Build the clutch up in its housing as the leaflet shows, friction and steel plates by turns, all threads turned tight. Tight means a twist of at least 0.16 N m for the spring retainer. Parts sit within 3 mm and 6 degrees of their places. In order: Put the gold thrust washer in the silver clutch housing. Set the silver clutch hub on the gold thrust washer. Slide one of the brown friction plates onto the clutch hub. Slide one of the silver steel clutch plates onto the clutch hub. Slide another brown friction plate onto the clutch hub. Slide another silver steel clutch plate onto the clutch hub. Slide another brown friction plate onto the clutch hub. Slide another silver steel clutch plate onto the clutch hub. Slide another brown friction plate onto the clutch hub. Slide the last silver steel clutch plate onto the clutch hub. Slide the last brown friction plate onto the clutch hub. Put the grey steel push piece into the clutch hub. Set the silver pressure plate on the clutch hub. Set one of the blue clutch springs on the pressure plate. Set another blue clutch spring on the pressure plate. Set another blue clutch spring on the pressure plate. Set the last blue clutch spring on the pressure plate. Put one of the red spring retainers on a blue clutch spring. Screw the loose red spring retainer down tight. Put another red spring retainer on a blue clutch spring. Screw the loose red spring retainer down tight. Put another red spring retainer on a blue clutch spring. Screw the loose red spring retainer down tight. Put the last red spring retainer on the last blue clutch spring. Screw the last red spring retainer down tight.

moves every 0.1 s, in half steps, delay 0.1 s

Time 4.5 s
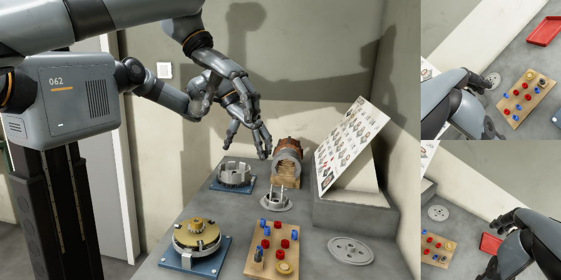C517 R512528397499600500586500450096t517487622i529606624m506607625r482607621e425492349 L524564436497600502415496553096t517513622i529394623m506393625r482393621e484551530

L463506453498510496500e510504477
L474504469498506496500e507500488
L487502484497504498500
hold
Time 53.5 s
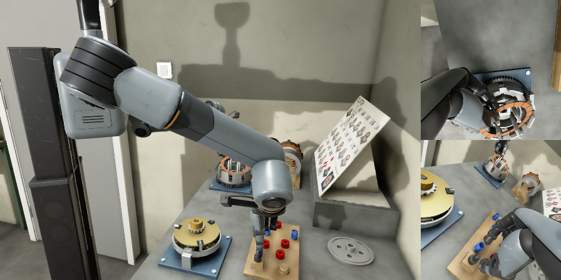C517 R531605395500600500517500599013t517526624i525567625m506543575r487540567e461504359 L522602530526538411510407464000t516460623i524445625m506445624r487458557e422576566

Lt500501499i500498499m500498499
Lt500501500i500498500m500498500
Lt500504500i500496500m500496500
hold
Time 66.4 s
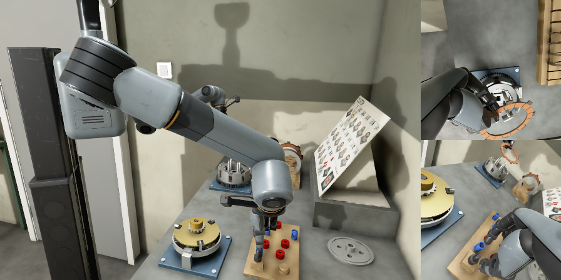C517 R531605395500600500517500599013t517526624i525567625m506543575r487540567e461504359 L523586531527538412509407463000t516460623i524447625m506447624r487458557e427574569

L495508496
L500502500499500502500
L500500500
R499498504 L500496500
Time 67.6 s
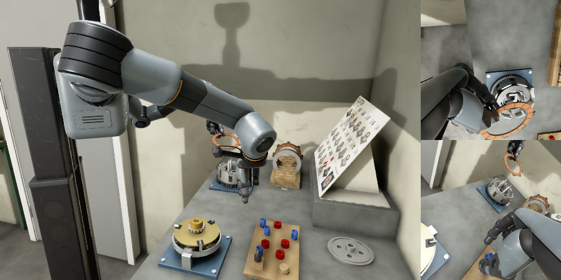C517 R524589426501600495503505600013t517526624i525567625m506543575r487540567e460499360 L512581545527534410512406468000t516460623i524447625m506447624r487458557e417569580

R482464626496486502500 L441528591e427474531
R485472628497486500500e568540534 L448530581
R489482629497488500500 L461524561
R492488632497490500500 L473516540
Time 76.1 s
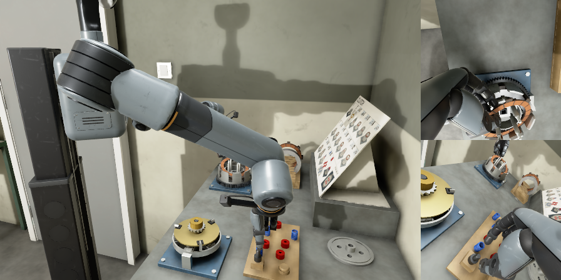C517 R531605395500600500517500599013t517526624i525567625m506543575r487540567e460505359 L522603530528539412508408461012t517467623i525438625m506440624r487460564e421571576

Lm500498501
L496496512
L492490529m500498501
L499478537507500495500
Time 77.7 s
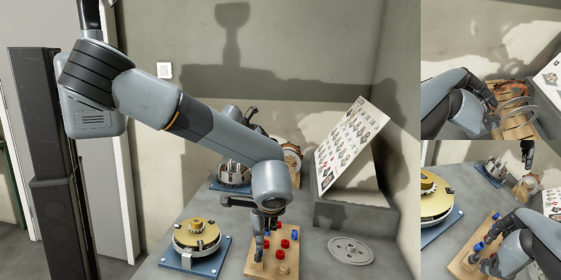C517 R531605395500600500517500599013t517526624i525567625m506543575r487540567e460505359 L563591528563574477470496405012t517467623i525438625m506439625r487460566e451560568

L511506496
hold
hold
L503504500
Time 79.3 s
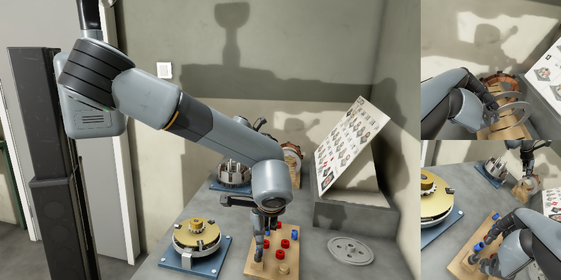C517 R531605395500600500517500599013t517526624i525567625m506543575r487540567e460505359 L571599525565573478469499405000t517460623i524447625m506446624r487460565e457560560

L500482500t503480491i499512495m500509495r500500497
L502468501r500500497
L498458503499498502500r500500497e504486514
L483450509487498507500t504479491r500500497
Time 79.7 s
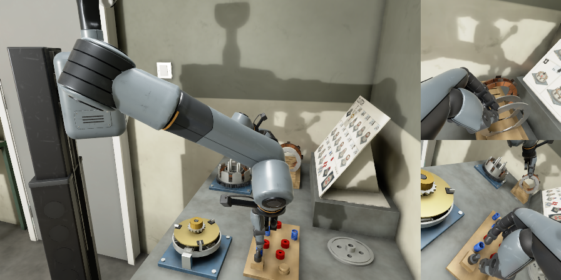C517 R531605395500600500517500599013t517526624i525567625m506543575r487540567e460505359 L572594525565573478469498405000t516460623i524447625m506447623r487460561e457559560

L465450518473496514500t504476489i499514494m500510495
L437462521457492522500t505473487i499516493m500512494r500499498
L414472518444488529500t505472486i499517492m500512493r500499498e449520539
L400480510435488533500e443526534
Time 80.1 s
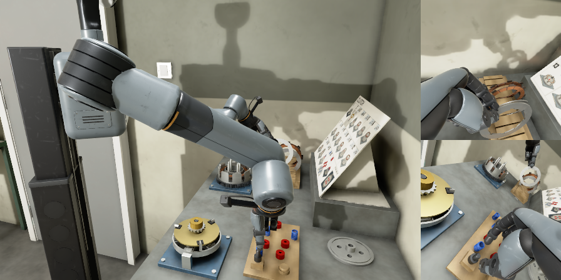C517 R531605395500600500517500599013t517526624i525567625m506543575r487540567e460505359 L561585529557573463476472407000t517459623i524447625m506447624r487459558e453559567

L398484503435488533500r500499499e439532523
R500500500 L396490502434488534500e433536513
L396498502434490534500
L399516501438490533500
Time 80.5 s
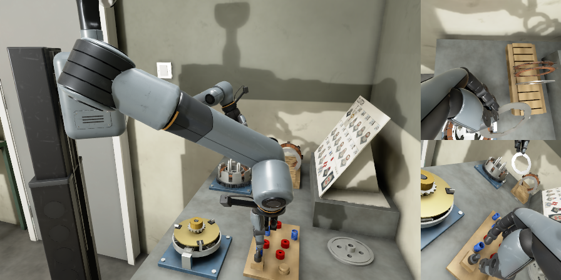C517 R531605395500600500517500599013t517526624i525567625m506543575r487540567e460505359 L539581529545561435496428431000t517459623i524447625m506447623r487458557e439565572

L408532501444490529500
L430534501456492524500
L454528499471496518500
L477518500485498509500
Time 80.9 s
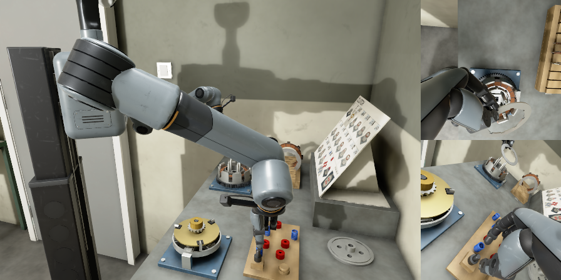C517 R531605395500600500517500599013t517526624i525567625m506543575r487540567e461505359 L522586529541541419515409461000t517459623i524447625m506447623r487458557e423574570

L493508499495500503500
hold
hold
L500516500504500498500
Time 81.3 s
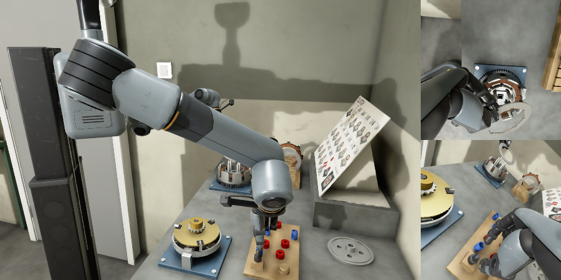C517 R531605395500600500517500599013t517526624i525567625m506543575r487540567e461505359 L520587529540539417518408465000t517459623i524447625m506447623r487458557e420575569

L501534498508498499500
L501548498506496499500
L501550498
L500542500
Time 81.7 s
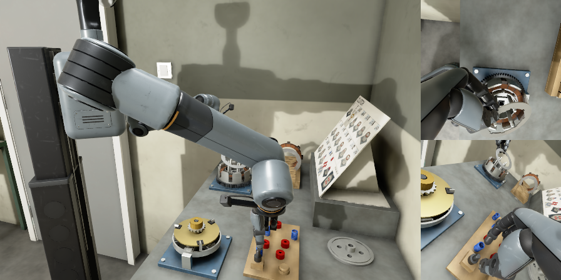C517 R531605395500600500517500599013t517526624i525567625m506543575r487540567e460505359 L520595528541542419518409462000t517459623i524447625m506447623r487458557e419576568

L499532502t503478490i499513494m500509495r500499500
L497518500t501492497i500504498m500503498r500499500
L500508500t500501500i500499500m500499500r500501500
Lt500501500i500499500m500499500r500501500
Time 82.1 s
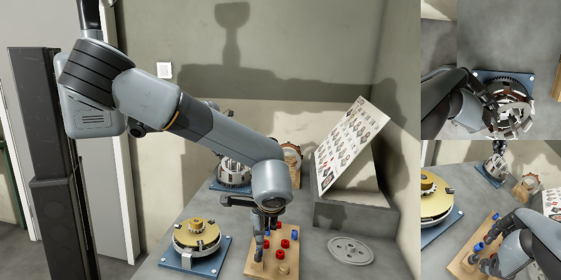C517 R531605395500600500517500599013t517526624i525567625m506543575r487540567e460505359 L520601529542542419518409462000t516460623i524446625m506446624r486457557e417577567

Lt500502500i500499500m500499500
Lt500502500i500498500m500498500
Lt500505500i501494500m500495500r500500501
Lm500495500r500501505
Lr500502506
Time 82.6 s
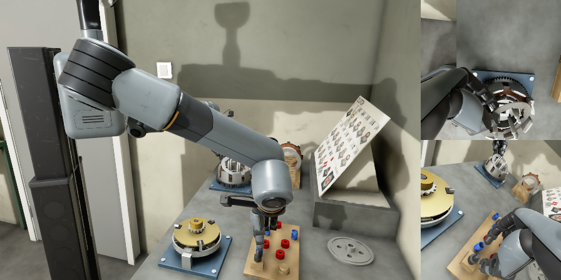C517 R531605395500600500517500599013t517526624i525567625m506543575r487540567e461505359 L520601529542542419518409462007t516464623i525441625m506441624r487458557e417577567

Lm500498501r500502506
Lr500500505
L498498503t500501501
L490492515
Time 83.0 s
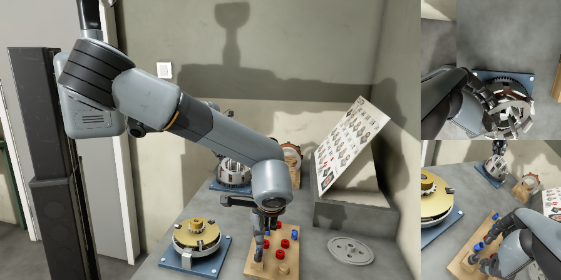C517 R531605395500600500517500599013t517526624i525567625m506543575r487540567e461505359 L520601529542542419518409462012t516466623i525438625m506438625r487460564e417577567

L486482530503500500500r500500501
L500470541514504496500
L526462544529508490500
L566458532547514483500
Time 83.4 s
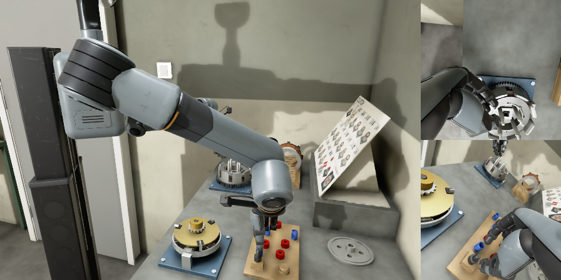C517 R531605395500600500517500599013t517526624i525567625m506543575r487540567e461505359 L519598534542545421516411458013t516467624i525438625m506438625r487460566e416576570

L597458519561516477500e596452528
L614460511568518475500
L615464510571518475500
L612470510571518475500
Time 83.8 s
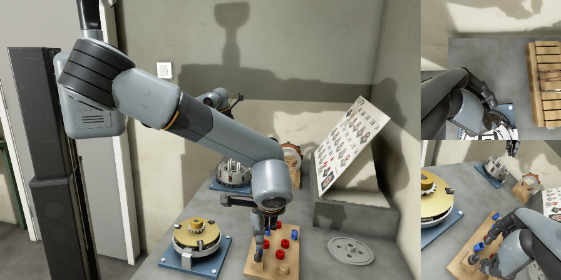C517 R531605395500600500517500599013t517526624i525567625m506543575r487540567e460505359 L538590540541568439497434425013t516467624i525438625m506438625r487460566e434566575

L609478510570518474500
L607486511567518474500e571456478
L601492509561516475500e562460473
L577502505543510481500
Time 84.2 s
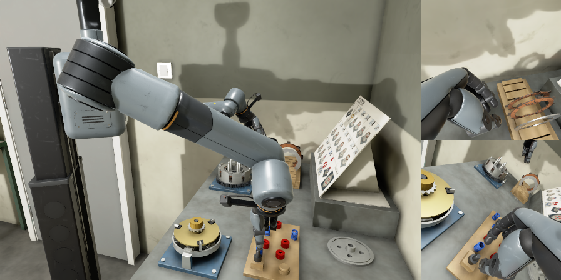C517 R531605395500600500517500599013t517526624i525567625m506543575r487540567e460505359 L561586543549583472476482405013t516467624i525438625m506438625r487460566e452556572

L548512500524506489500
L521512499512504494500
L507504498
hold
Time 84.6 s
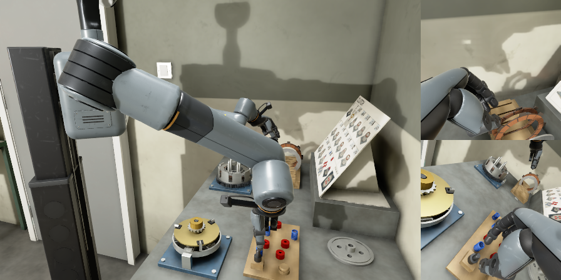C517 R531605395500600500517500599013t517526624i525567625m506543575r487540567e460505359 L574587544555583488470506405013t516467624i525438625m506438625r487460566e459552567

hold
hold
hold
L512516507490500503500
L524530512485502503500
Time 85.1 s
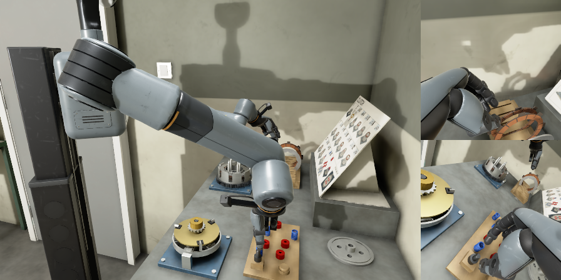C517 R531605395500600500517500599013t517526624i525567625m506543575r487540567e461505359 L574587544555582488470507405013t516467624i525438625m506438625r487460566e459552566

L526534506490502503500
L522532497t501496500i500503500m500503500
L514520496t501494500i499506500m500506500
L505506497t500494500
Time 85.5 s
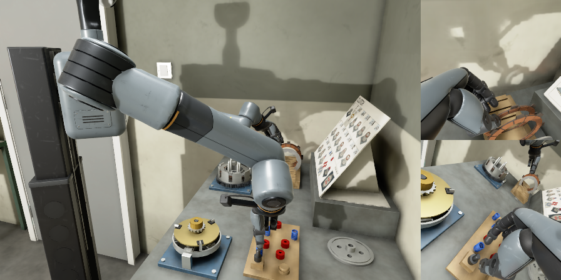C517 R531605395500600500517500599013t517526624i525567625m506543575r487540567e461505359 L579595545553583482469499405010t517466624i525440625m506440625r487460566e462553562

Lt500494500i499506500m500506500
hold
Lt501488495i499506497m500506497r500500499
Lt503476489i499511494m500510493r500500497
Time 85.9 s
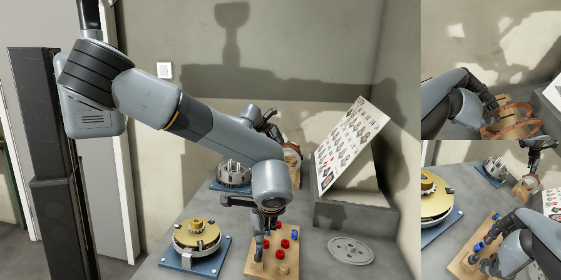C517 R531605395500600500517500599013t517526624i525567625m506543575r487540567e461505359 L580595545554583482469499405000t517462625i524445625m506445626r487460566e462552562

L500498500t505468483i499515492m500514491
L500490500t505470485r500500497
L500480500i499516493r500500497
L500468500
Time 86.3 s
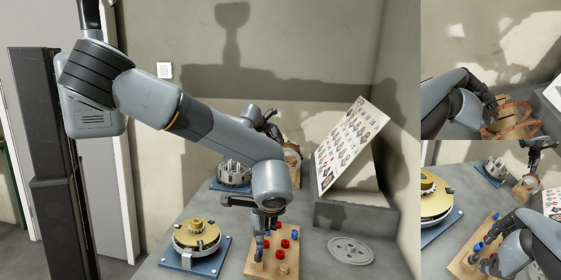C517 R531605395500600500517500599013t517526624i525567625m506543575r487540567e461505359 L580595545553583482469499405000t516459623i524445624m506445624r487460563e462552562

L494458501499500502500m500514492r500500497e502486517
L479446507e492486532
L460434512r500499497e478492544
L433424520e458498559
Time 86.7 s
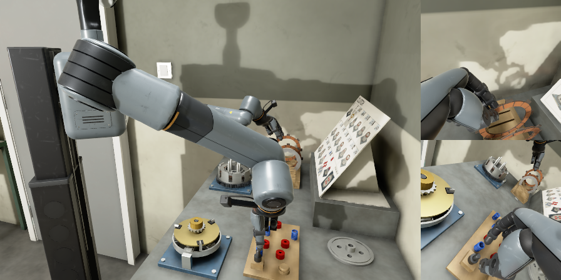C517 R531606395500600500517500599013t517526624i525567625m506543575r487540567e460505359 L578586545553583482469499405000t516459623i524445624m506446624r487460560e461550566

L408418526499500502500e444500568
L393422525492498504500r500499498e436502567
L389434517480498509500e438504555
L400468494459496519500e449516529
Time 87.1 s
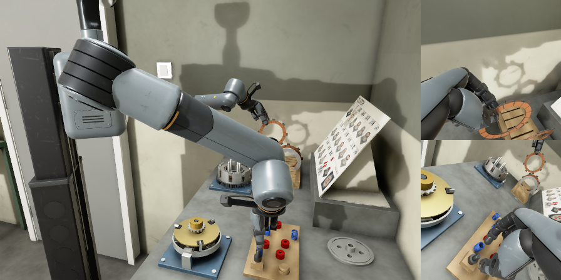C517 R531605395500600500517500599013t517526624i525567625m506543575r487540567e461505359 L560569550553582480470496405000t516459623i524445624m506446624r487459557e450550579

L417502472440494527500e460532502
L432528461431492532500e467542487
L441540458430492534500
L442548457430492534500
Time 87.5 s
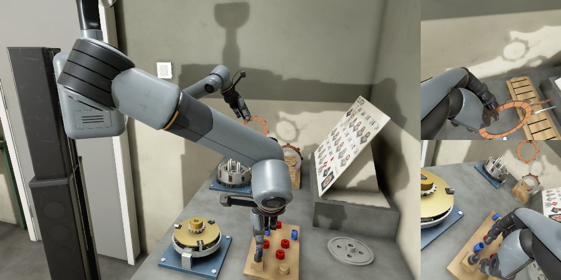C517 R531605395500600500517500599013t517526624i525567625m506543575r487540567e461505359 L541567545541577451478456413000t516459623i524445624m506446624r487458556e440556582

L442558457429492531500
L444572458432492530500
L447582460436494529500
L461572469451496523500
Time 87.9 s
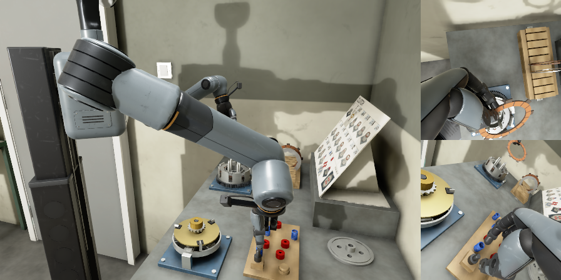C517 R531605395500600500517500599013t517526624i525567625m506543575r487540567e460505359 L528578535530551419498416446000t516459623i524445624m506446624r487458556e431568575

L473552479468496515500
L487526490485498506500
L494510498496500502500
hold
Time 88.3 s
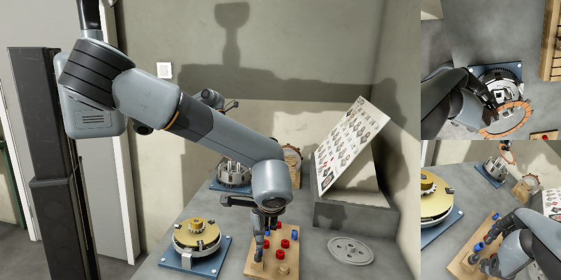C517 R531605395500600500517500599013t517526624i525567625m506543575r487540567e461505359 L522589530528531409509405470000t516459623i524445624m506446624r487458556e423575569

L500500500
R499498504 L500498500
R498486522500498500500 L500486500
R498472544497494500500 L496470502
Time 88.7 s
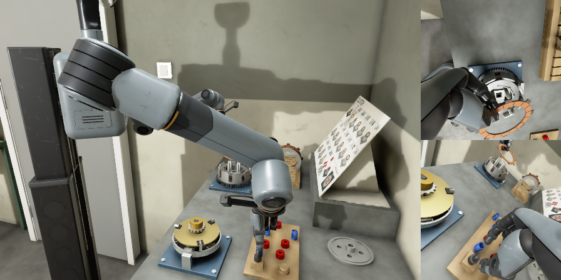C517 R531605396500600500517500599013t517526624i525567625m506543575r487540567e460505359 L522589530528532409510405470000t516459623i524445624m506446624r487458556e423575569

R495454573496490502500 L484460510
R493444599494486501500 L466458524e478492524
R491438613496486499500 L434476547e437484547
R492440619496486499500 L411500567e405484545
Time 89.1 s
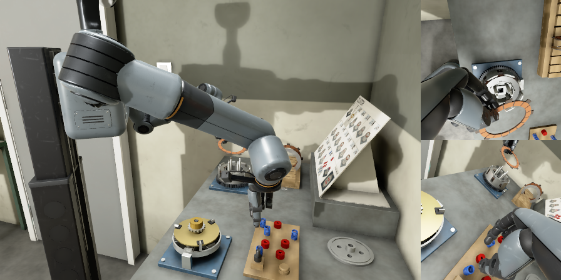C517 R530595413500600497509503600013t517526624i525567625m506543575r487540567e462502360 L517581533528532409510405470000t516459623i524445624m506446624r487458556e418572575

R490446622496486499500 L414516585e404488531
R490456625494486501500 L431524599e416472538
R494466626494486501500 L456530603e440466537
R495472629497486500500 L476530601e469474523
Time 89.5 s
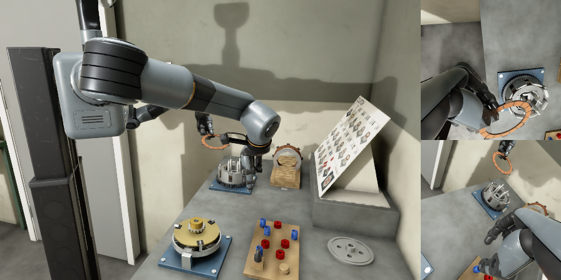C517 R528585436501600493499507600013t517526624i525567625m506543575r487540567e468505362 L501583550528532410510405470000t516459623i524445624m506446624r487458556e402569581

R493480630497488500500e573538550 L488524580
R492488632497488500500e579540565 L492516552
R492498632498490499500e575540573 L496508525500500500500
R491506631498492499500
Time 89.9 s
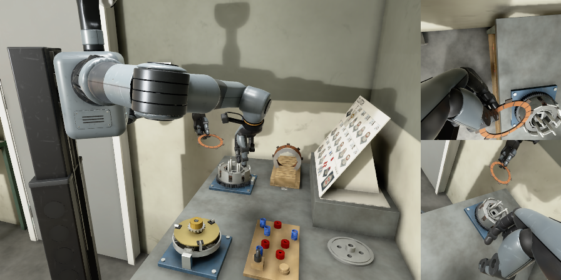C517 R527580465501599490489510599013t517526624i525567625m506543575r487540567e483514373 L497589567528532409510405470000t516459623i524445624m506446624r487458556e398565584

R491514631498492499500 L500500500
R492524629498492499500
R493530625498492499500
R492536619498494499500 Li499517492m500514493r500499500
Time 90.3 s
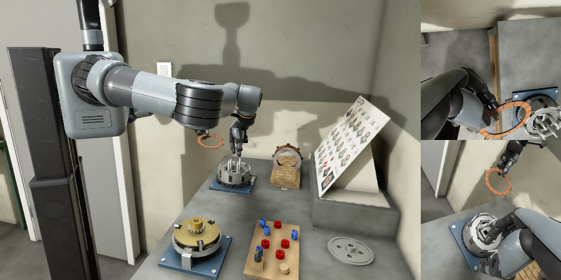C517 R525583493502599488483512598013t517526624i525567625m506543575r487540567e498523394 L497589568528532409510405470000t516459623i524445624m506446624r487458556e398565584

R493540612498496499500e526526605
R494540600501496498500e517520598
R497534577
R499524550501498498500
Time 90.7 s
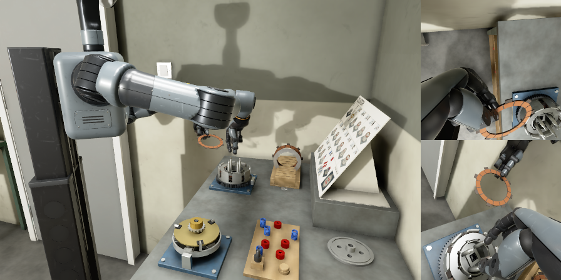C517 R524591517502599486479514597013t517526624i525567625m506543575r487540567e504529417 L497589568528532409510405470000t516459623i524445624m506446624r486457556e398565584

R500512523
hold
hold
hold
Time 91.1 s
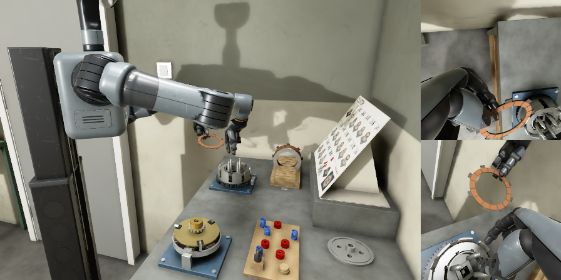C517 R524594524503599486478514597013t517526624i525567625m506543575r487540567e504530424 L497589568528532409510405470000t516459623i524445624m506446624r486457556e398565584

R498524499
R497546498
R497550498
R498542499
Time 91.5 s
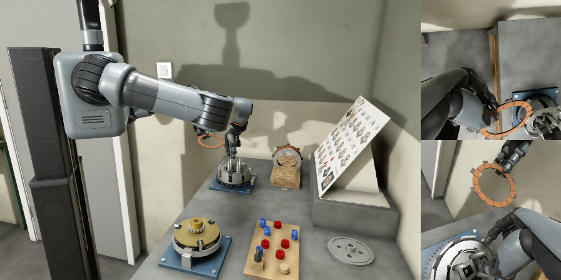C517 R523599524503599486478514597013t517526624i525567625m506543575r487540567e504533424 L497589568528532409510405470000t516459623i524445624m506446624r486457556e398565584

R501530498
R500520500
R500514500
R500512500
